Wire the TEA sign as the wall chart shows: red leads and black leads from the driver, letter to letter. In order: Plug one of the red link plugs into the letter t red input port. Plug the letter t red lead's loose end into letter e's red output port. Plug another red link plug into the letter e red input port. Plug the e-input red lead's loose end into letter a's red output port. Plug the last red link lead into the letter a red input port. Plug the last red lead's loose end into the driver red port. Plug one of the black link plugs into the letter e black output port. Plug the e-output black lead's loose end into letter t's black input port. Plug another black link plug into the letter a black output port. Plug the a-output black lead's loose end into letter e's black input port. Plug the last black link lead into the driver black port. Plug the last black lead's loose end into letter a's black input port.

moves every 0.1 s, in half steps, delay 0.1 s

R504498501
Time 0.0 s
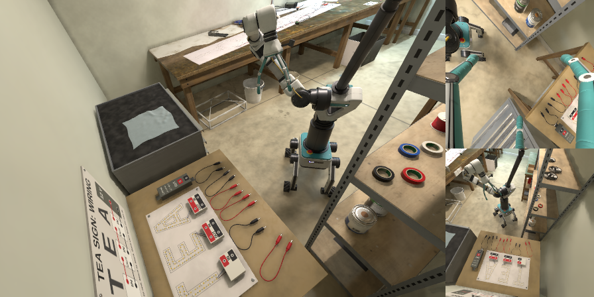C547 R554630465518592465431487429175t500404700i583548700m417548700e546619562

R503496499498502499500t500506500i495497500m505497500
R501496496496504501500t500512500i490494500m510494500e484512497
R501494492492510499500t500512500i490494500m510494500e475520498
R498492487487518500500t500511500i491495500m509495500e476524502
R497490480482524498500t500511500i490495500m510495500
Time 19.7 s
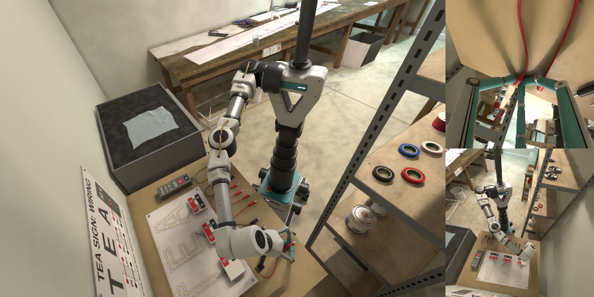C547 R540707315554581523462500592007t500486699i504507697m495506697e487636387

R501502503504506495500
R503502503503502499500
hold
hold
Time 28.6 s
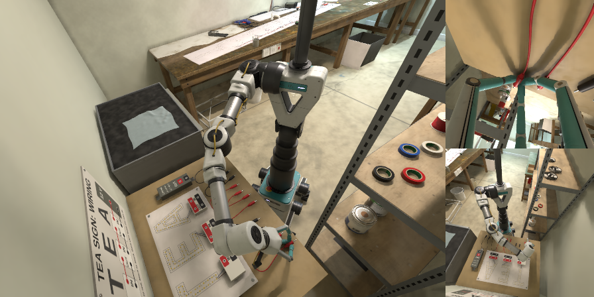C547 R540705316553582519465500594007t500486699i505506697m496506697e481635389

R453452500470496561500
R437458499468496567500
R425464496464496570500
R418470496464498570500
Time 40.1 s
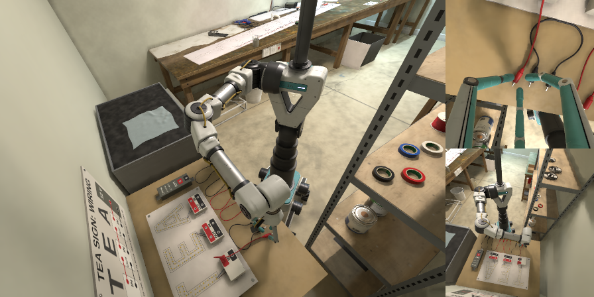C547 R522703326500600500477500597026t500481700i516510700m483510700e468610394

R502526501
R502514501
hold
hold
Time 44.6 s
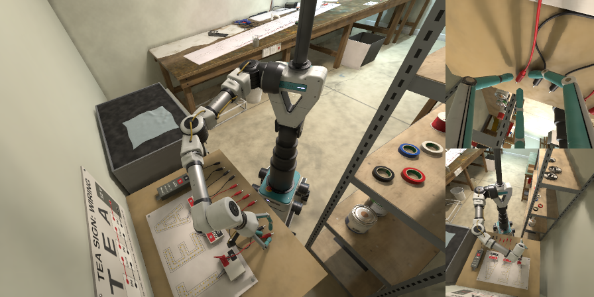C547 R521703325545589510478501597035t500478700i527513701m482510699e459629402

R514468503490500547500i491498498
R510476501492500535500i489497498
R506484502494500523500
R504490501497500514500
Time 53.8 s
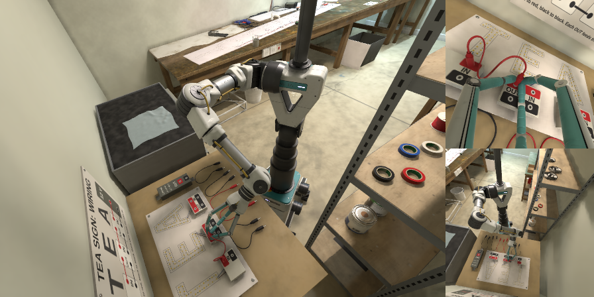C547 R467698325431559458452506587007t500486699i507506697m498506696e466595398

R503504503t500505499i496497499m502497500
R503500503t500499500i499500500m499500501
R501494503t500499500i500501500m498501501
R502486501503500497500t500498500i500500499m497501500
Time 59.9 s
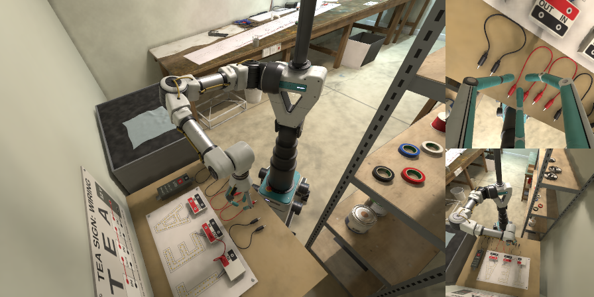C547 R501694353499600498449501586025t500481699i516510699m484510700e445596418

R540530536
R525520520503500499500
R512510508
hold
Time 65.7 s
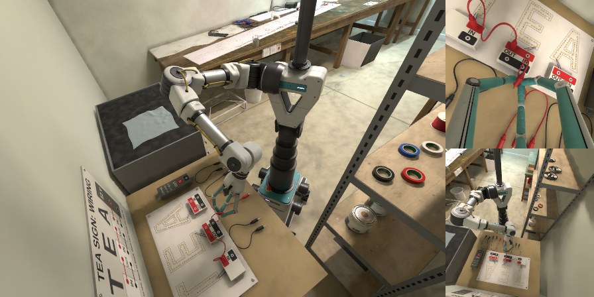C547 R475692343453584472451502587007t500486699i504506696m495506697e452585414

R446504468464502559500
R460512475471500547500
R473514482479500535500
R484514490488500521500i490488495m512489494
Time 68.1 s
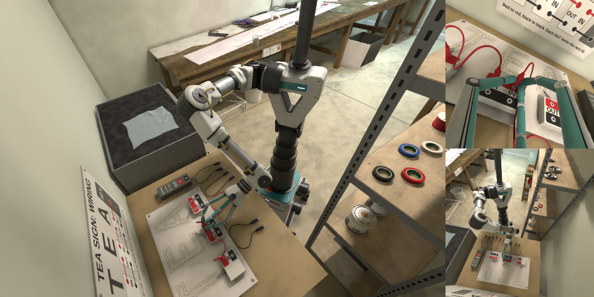C547 R461697335423544454451505587006t500486699i505506697m496506697e467596397

R501502503515498476500
R501504503515498476500
R502508501510498483500
R502508501
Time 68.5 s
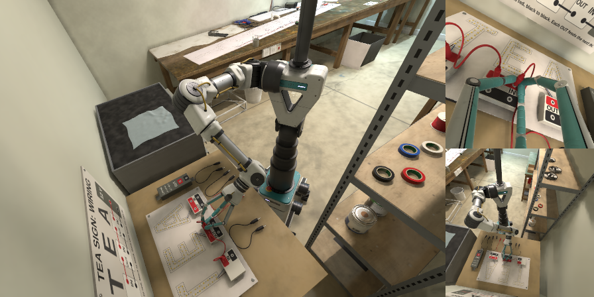C547 R461698335429556457451505587006t500486699i505506697m496506697e462592402

hold
hold
R504504501t500512496i493493496m505492496
R503500503t500501499i504499500m494499500
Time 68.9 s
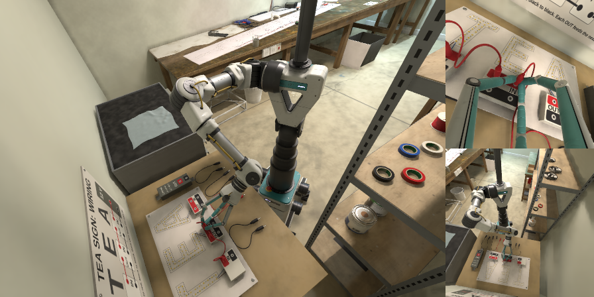C547 R461698335431559458451506587006t500486699i505506697m497506697e460592403

R503494503t500494500i511503502m486503502
R503488503503500497500t500494501i512504503m485504503
R502484501508500490500t500494501i511504503m484505504
R499484497514498478500t500498501i504502501m485505503
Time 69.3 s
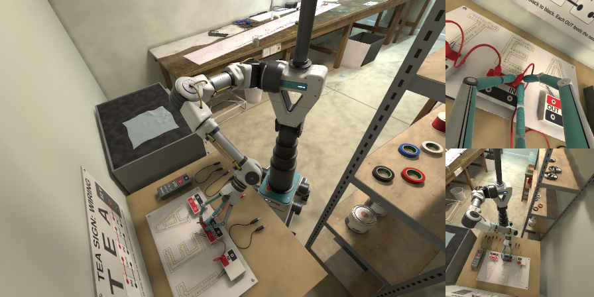C547 R461698335432560458451505587019t500481699i515509699m491507697e460591404

R494480494524498462500i501500500m487504502
R490476492531496449500t500501500i499500500m490504502
R490474488536496441500
R488472485537494439500m501500500
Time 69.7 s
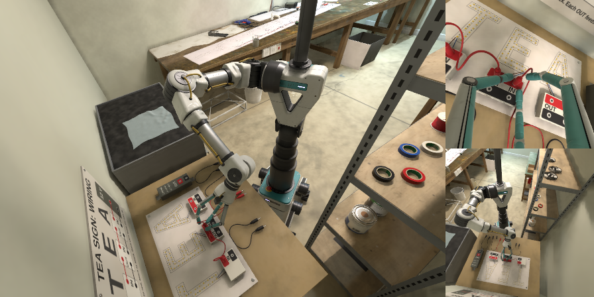C547 R461696335445577467452503587032t500479700i518510700m477512700e452588413

R487472483536494436500m506498499
R487474483535494438500m507497499
R490480488530494447500
R493486491524494457500t500503500i498498500m503499500
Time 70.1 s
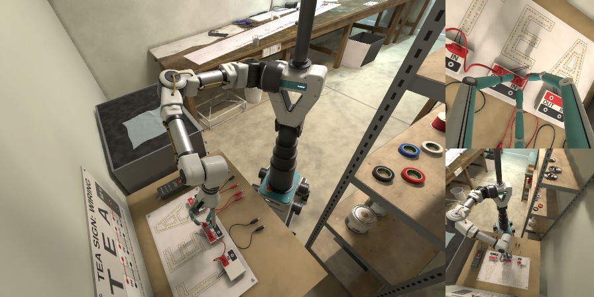C547 R460694334479597485450502587030t500479700i517510700m480511700e444593422

R498492495513496475500t500509500i493495500m507497500
Rt500511500i491494500m510494500
Rt500505498i494497498m508495497
Rt500502500i499499500m502499500
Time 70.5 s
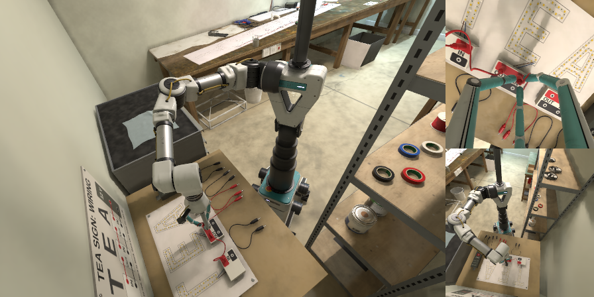C547 R460692333498600495449503586010t500489700i510505700m489506700e443599421

R504496501t500502499i498499499m503499499
Rt500508498i491495497m509495497
Rt500509497i488493496m512493496
Rt500509497i489494496m512493495
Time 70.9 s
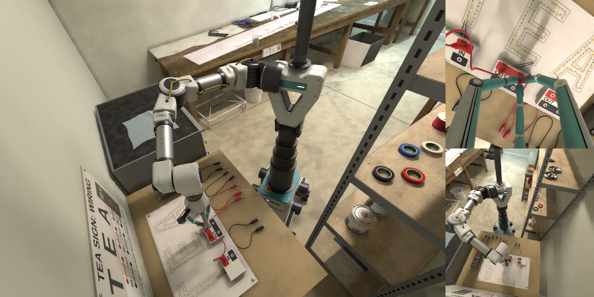C547 R460692333498600495449503586005t500491699i507504698m492505699e443599421

Rt500510497i488493495m513492495
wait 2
R504502501t500511496i487492494m514491494
R505506504
R505514504t500510496i487493495
R503520503t500512496i486492494m515490493
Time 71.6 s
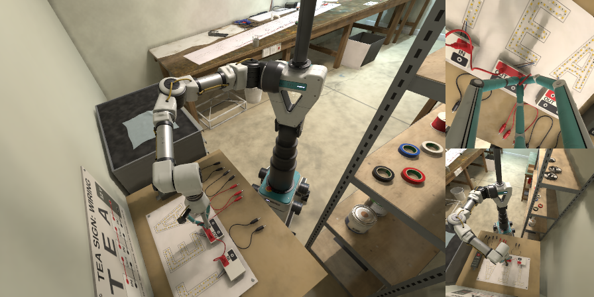C547 R461692333498600495449503586003t500492698i506504698m493505699e443599421

R501526503t500514495i483490493m518489492
R501530503t500517493i479488490m522487490
Rt500518492i478487489m523486489
Rt500518493
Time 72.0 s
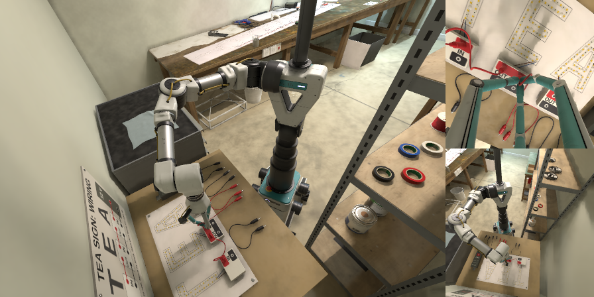C547 R461694333498600495449503586002t500493698i506503698m494505698e443600421

Rt500520492i475485487m526484487
Rt500522491i472484486m528483486
Rt500523490i471484485m529482485
R501518503t500522490i472484485
R501510503t500515494i479488490m521486490
R503500503500500500500t500503499i494497498m506495498
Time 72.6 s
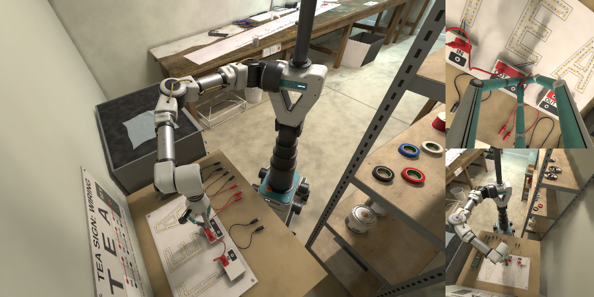C547 R461694333498600495449503586002t500493698i506503698m494505698e443600421

R503498503t500490501i508505501m492503501
R503496503t500493502i506504502m494502502
R504492501t500488502i511507502m489505502
R504486501t500492501i509505501m492505501
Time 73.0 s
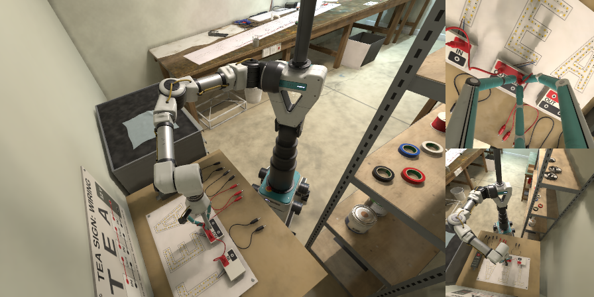C547 R461694334498600495449503586016t500485699i512507699m488507700e443600422

R504482501t500495500i506503500m495503500
R504478501t500500499i501500500m500500499
R510468508t500502500
R517460517t500501500
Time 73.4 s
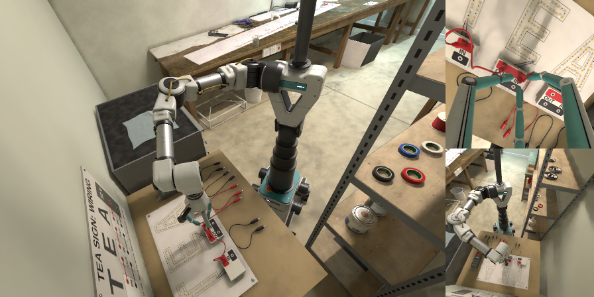C547 R461691334498600495449504586029t500479699i518510700m482510700e442599422

R536460536502500501500t500505499i493496498m507496498
R553468555503500499500t500501500i499500500m501500500
R574486573504500499500
R587508589505498498500m497502501
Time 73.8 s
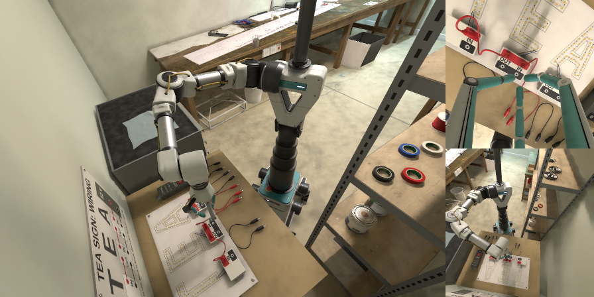C547 R467685340498600495449503586021t500482699i515509699m486508699e441594426

R593528595505498498500t500499500e489490526
R595540596505498498500e491494518
R589546591505500498500e494502511
R581546582505500498500e497512501
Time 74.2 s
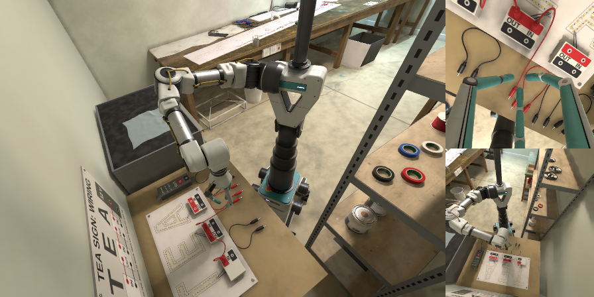C547 R483690356499600497448502585025t500481699i517510700m484510699e439592430

R566544566505500498500e499514496
R550538550
R533528531
R521518518
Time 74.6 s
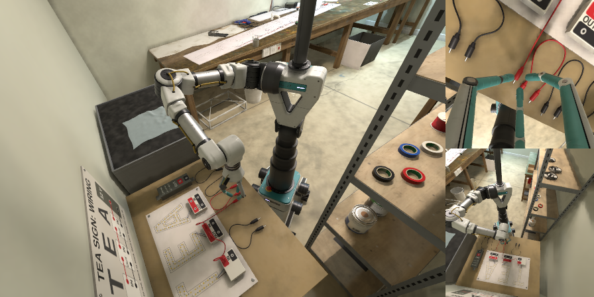C547 R494698367500600499448500585025t500481699i517510700m484510699e439593430

hold
hold
hold
hold
R497506497
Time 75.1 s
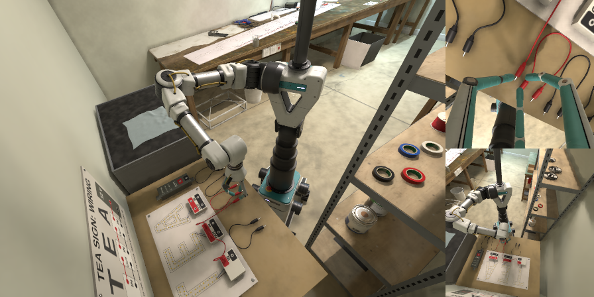C547 R496700368500600500448500585025t500481699i517510700m484510699e439594429

R492514493
R489526490502498501500
R490532488
R494532492
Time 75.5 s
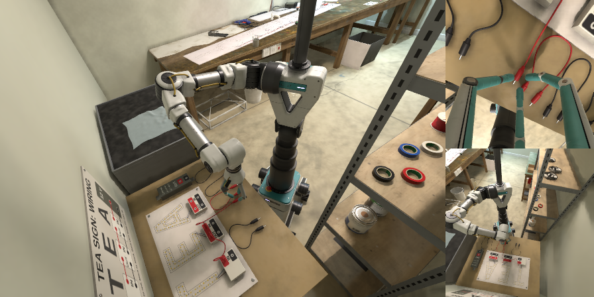C547 R494703367500600500447500585025t500481699i517510700m484510699e439596428

R499526497
R502516501
hold
hold
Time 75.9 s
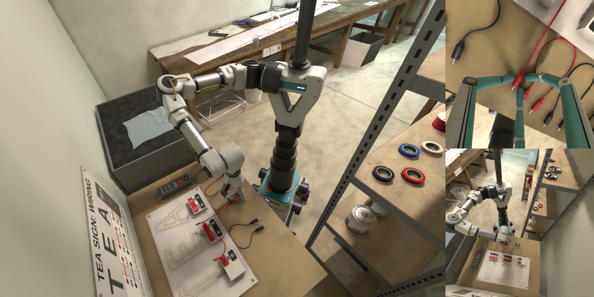C547 R493707366500600500447500585025t500481699i516510699m484510699e439599427

hold
Rt500504500i497497500m503498500
hold
Rt500504500
Rt500504500i497498500m503498500
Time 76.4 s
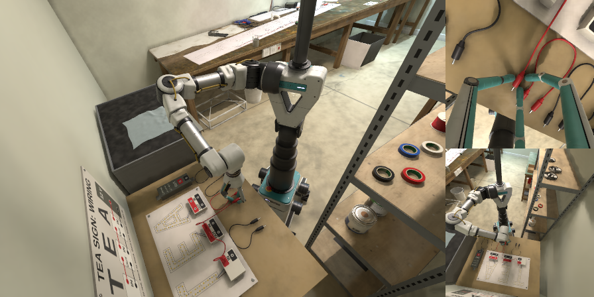C547 R493707366500600500447500585021t500484699i515509699m486509699e439599427

Rt500504500i497498500m503498500
Rt500499500i496498500m499500500
Rt500503499i497498499m503497499
Rt500508498i492495497m509494497
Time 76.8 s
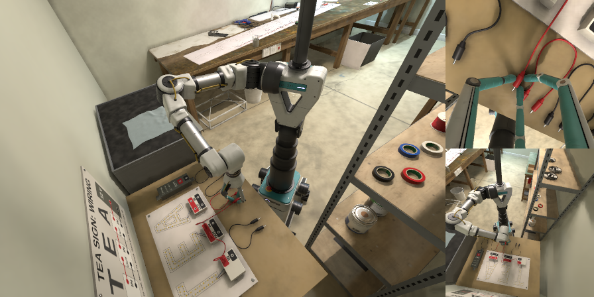C547 R493707366500600500447500585018t500485700i513508699m487508699e439599427

Rt500513496i487492495m515491495
Ri487492495m514491495
R499504502505500493500t500513495i489492495m511492495
R496504501513502481500t500513496
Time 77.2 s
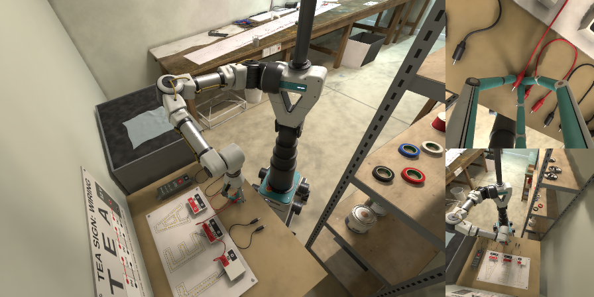C547 R493707366500600500447500585008t500486699i506506697m495506697e439599427

R492504497521502471500m508492496
R491504497525502464500
R491506497524502462500
R491506497524502462500
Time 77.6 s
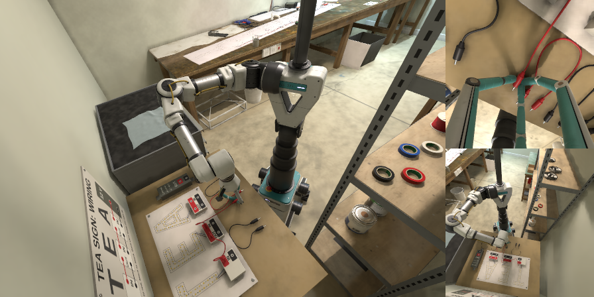C547 R493707366514599509448499585007t500486699i505507697m495507697e437605429

R492508497524502462500
R492508497524500462500
R492510497524500462500
R494510498524502462500e513556481
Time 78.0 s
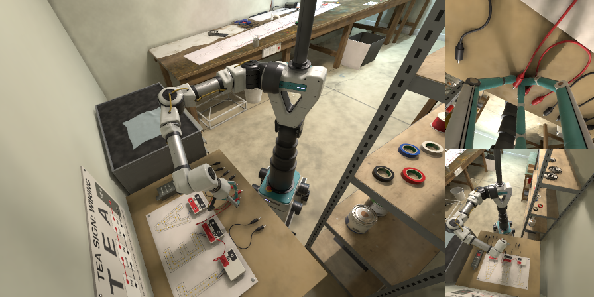C547 R493707366537590522449500586007t500486699i504507696m495507697e437614429

R496510499520502469500i494492497
R499508502511500481500
R501506503
R503504503
